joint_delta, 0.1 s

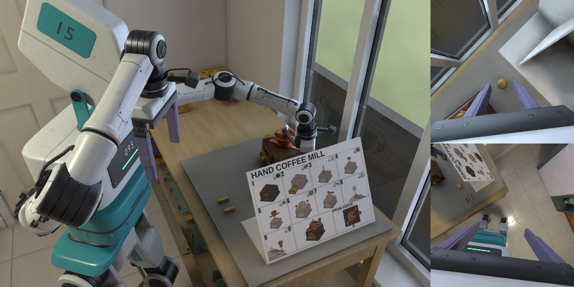R joints 133 24 -74 93 -45 115 -94, 294 -83 484, 0 0 -100, 0 -100 0, 128. L joints 90 42 -108 49 101 -66 8, 630 426 70, 17 0 -98, 4 -100 1, 61. Torso joints 376. Base. Camera 615 -675 1001, -25 76 -60, 96 28 -4

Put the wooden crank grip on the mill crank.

L475486506474500516490500 B500500500
